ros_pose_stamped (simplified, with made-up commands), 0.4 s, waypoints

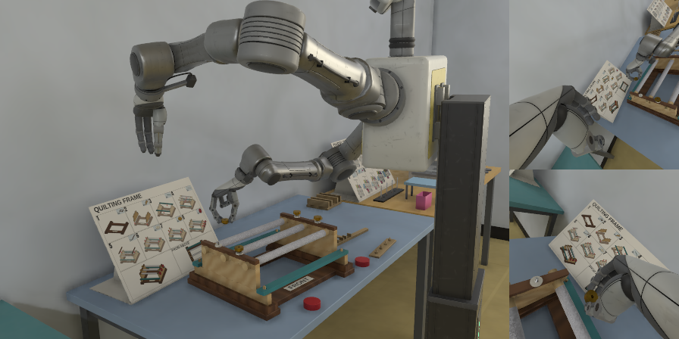R 612 13 214, 0 0 -100, 97 23 0, 20, tips 16 33 134, 25 69 135, 6 69 135, -11 46 60. L 535 429 530, 0 0 -100, -76 65 0, 28, tips 15 -28 134, 25 -73 135, 7 -73 135, -11 -73 131. Base. Camera -240 1351 739, 47 -85 -22, -88 -48 -3
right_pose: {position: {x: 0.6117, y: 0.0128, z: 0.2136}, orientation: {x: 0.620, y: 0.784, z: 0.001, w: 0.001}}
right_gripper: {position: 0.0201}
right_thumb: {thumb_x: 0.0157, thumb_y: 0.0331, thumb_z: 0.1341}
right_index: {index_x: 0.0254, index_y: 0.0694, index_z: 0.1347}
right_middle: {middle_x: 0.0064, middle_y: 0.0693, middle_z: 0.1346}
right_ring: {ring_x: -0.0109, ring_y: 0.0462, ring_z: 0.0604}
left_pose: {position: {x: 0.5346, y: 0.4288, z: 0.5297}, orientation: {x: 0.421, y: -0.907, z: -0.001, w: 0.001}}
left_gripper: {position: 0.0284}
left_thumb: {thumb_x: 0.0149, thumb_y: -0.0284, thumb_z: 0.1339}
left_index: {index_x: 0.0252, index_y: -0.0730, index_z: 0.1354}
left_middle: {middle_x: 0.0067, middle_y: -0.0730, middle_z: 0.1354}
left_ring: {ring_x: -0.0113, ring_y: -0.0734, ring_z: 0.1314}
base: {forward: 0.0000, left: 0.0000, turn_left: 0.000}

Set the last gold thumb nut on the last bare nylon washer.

right_pose: {position: {x: 0.5836, y: 0.0958, z: 0.2248}, orientation: {x: 0.620, y: 0.785, z: 0.001, w: 0.000}}
right_gripper: {position: 0.0051}
right_thumb: {thumb_x: 0.0152, thumb_y: 0.0431, thumb_z: 0.1317}
right_index: {index_x: 0.0248, index_y: 0.0655, index_z: 0.1342}
right_middle: {middle_x: 0.0064, middle_y: 0.0653, middle_z: 0.1332}
right_ring: {ring_x: -0.0109, ring_y: 0.0454, ring_z: 0.0608}
left_pose: {position: {x: 0.5345, y: 0.4290, z: 0.5298}, orientation: {x: 0.421, y: -0.907, z: 0.000, w: 0.001}}
left_gripper: {position: 0.0285}
left_thumb: {thumb_x: 0.0145, thumb_y: -0.0277, thumb_z: 0.1346}
left_middle: {middle_x: 0.0067, middle_y: -0.0729, middle_z: 0.1354}
left_ring: {ring_x: -0.0113, ring_y: -0.0738, ring_z: 0.1313}
